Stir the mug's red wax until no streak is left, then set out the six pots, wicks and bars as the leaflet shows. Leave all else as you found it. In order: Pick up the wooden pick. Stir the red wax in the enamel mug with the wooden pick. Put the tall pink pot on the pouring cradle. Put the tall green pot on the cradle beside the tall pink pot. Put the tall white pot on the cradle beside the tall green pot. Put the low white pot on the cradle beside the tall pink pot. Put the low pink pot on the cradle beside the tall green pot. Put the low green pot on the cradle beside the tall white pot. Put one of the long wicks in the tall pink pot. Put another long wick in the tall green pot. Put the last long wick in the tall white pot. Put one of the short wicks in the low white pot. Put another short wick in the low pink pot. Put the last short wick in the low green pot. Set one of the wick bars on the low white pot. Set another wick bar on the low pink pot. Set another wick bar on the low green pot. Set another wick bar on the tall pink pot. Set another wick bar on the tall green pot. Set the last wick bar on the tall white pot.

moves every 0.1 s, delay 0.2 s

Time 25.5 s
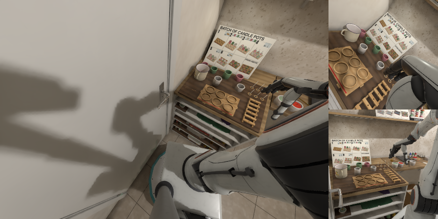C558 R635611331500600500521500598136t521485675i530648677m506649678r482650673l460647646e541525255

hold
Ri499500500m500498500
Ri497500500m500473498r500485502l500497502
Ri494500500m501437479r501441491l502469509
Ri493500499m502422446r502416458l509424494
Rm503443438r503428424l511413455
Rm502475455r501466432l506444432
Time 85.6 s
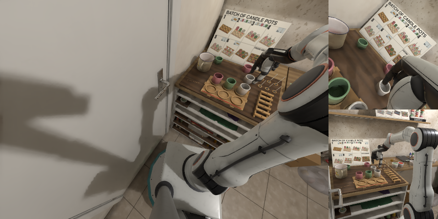C558 R638612384499600500525500597047t521520677i521613678m509562605r486557594l470555584e567531279

R521525523
R511518513
hold
R499499499
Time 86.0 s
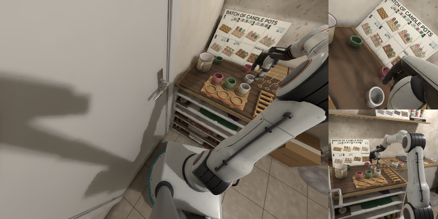C558 R648620395499600499521501598047t521520677i521613678m509562605r486557594l470555584e577538289

hold
hold
hold
R499510499t500502500i500498500
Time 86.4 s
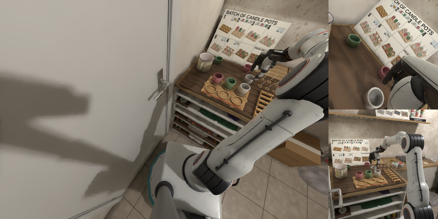C558 R648621396500600501521499598047t521520677i521613678m509562605r486557594l470555584e576538289

R499521500t501507499i501494499m500499499r500501498l500500499
R499524500t500502500i500498500m500500501r500501500l500500501
R500517499t501506499i501494499m500500499r500500498l500500499
R499508498t500499500i500501500m500500501r500500501l500500501
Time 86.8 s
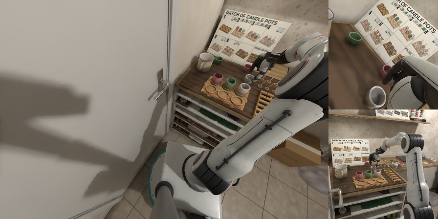C558 R648627396499600501521500598041t522523676i521609678m509562605r486557593l470555584e577539290

R499503498i500501500
Rr500500501
hold
hold
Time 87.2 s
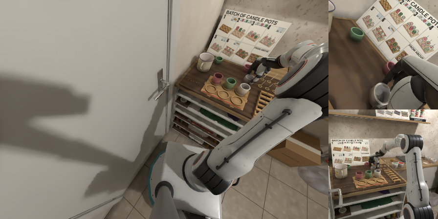C558 R648631396500600501521499598041t522524676i521610678m509562605r486557594l469555585e578539290

hold
hold
R499498499
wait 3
R499499499t500506500i500496500
hold
Ri500496500
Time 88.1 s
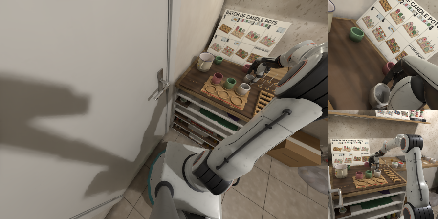C558 R648631396500600501521499598040t522524676i521609678m509562605r486557594l469555585e578539290

Rt500504500i500496500
Rt499501500i500499500
Rt500505499i501495499m500500498r500500498l501500498
Rt500510499i501490499m500499495r500500496l501501496
Rt501512498i501488498r500500496
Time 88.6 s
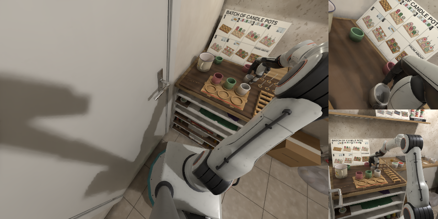C558 R648631396500600501521499598033t521529676i521605678m509562605r486557594l469555584e578539290

R499498499t501512498m500500495r500500496l501501496
R499496499t501513498i501488498m500500495r500500496l501501497
R499484500r500500496l501501497
R500465500t501512498m500500496r500501496l500501497
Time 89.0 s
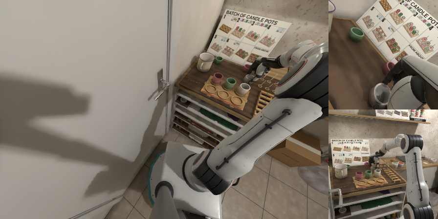C558 R648630396500600501521499598031t522531676i521604678m509561599r486557588l470557579e577539290

R496452498m500500496r500501496l500501497
R489449496
R476460492500499500500m500500496r500501496l500501497
R462475488499497500500
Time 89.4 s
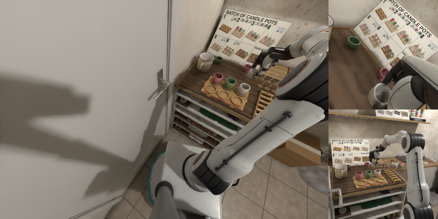C558 R646613396500600501521499598031t522531676i521604678m509561594r486558584l470558576e574536287

R451489485499497500500m500501497r499501497l500501497
R447497484499497500500
R448501483500497501500m500502498r499502498
R448502484499497501500
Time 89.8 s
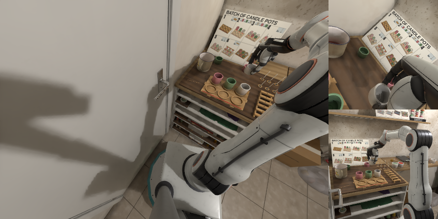C558 R627606390501600501518499598031t522531676i521604678m509562590r486559580l469559572e561529276

R448501484499497501500
R447502484499496501500
R448502483
R448502483499497501500
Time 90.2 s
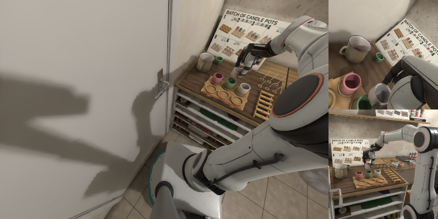C558 R605607383501600501513499599032t522531676i521604678m509564589r485560579l469559572e550526264

R449504484500496501500
R451509485500496501500
R463522488
R479539493
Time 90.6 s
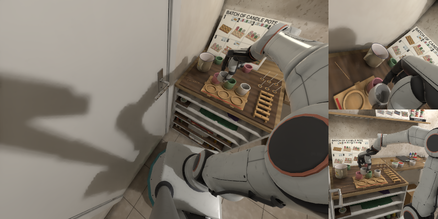C558 R583609377501600502509498600032t522531676i521604678m509564589r485560579l469559572e542526250

R493539497
R499521499
hold
hold
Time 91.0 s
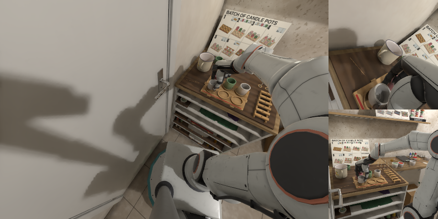C558 R578623375500600501508499600032t522531676i521604678m509564589r485560579l469559572e543525250

hold
hold
hold
R501500500
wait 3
